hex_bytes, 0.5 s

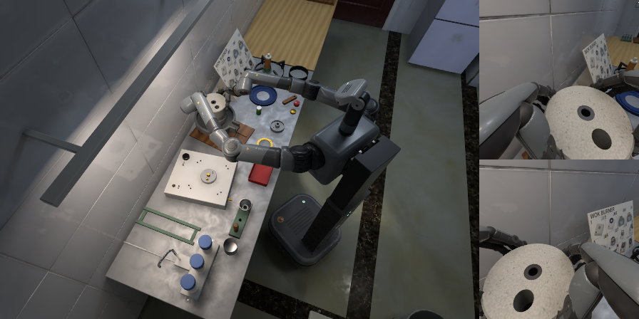R -105 1233 1163, -46 86 -23, -28 10 95, 96, tips -2 -6 120, 30 115 118, 6 104 123, -17 100 121. L -193 1231 1124, 53 82 20, 49 -10 -86, 96, tips 0 5 121, 30 -116 119, 6 -105 124, -17 -100 121. Base. Camera 2293, 0 85 53, 100 0 0

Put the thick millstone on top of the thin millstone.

7BB7F98657F97F381E2008008008008008008008008008008008008007B87E38697DB8048351F7800800800800800800800800800800800800800800800
